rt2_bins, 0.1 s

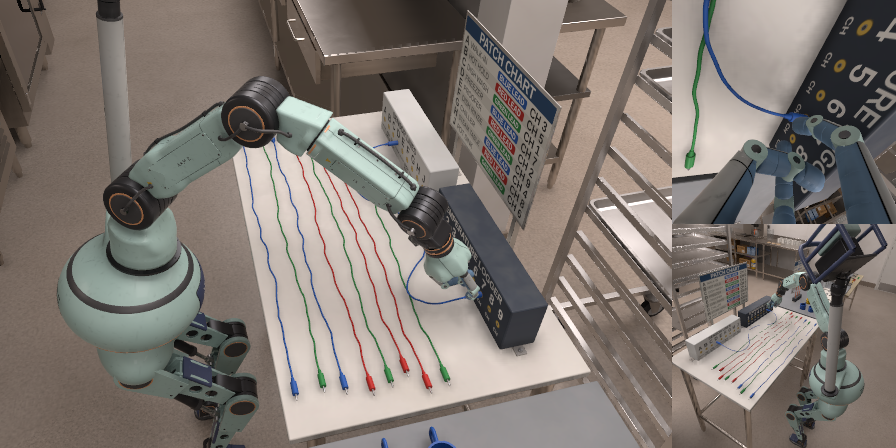R 586 -319 85, 43 -5 -90, 90 -8 43, 28, tips 0 28 102, 17 9 146, -17 9 147. Base. Camera 132 -1050 1037, 18 71 -68, 97 -24 0

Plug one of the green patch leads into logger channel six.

0 125 124 128 128 128 114 205 128 128 128 128 128 128 128 128 128 128 128 128
